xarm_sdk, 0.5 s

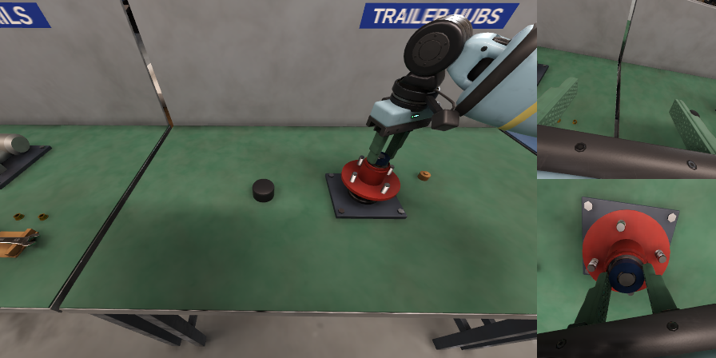R 572 -242 140, 1 1 -100, -36 93 0, 39. L 331 445 389, 92 -9 -38, -9 -100 2, 110. Base. Camera 208 1 427, 70 1 -71, 2 -100 0
right.set_servo_cartesian([572.1, -241.9, 140.0, 179.8, 0.4, -159.0])
right.set_gripper_position(298)
left.set_servo_cartesian([330.6, 444.8, 389.3, 176.7, -67.7, -2.0])
left.set_gripper_position(850)
base.move(0.0, 0.0, 0.0)

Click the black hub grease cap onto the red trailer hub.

right.set_servo_cartesian([572.6, -242.0, 144.1, 179.8, 0.4, -159.0])
right.set_gripper_position(391)
left.set_servo_cartesian([329.9, 444.9, 389.4, 176.7, -67.7, -2.0])
base.move(0.0, -0.1, 0.0)
